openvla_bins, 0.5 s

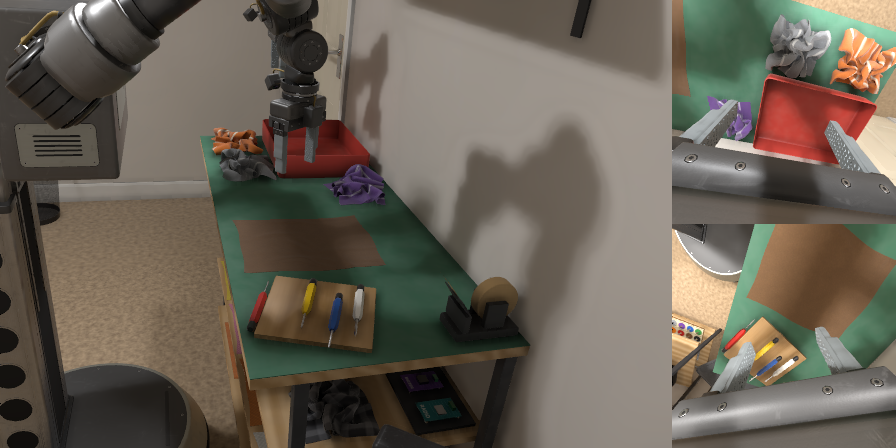R -77 -121 1091, -8 89 44, 59 -32 75, 76. L -151 -413 1512, -8 89 44, -27 -45 85, 110. Base. Camera 608, 8 -89 -44

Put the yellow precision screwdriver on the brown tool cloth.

132 157 109 122 190 160 156 128 128 128 128 128 128 255 128 128 128
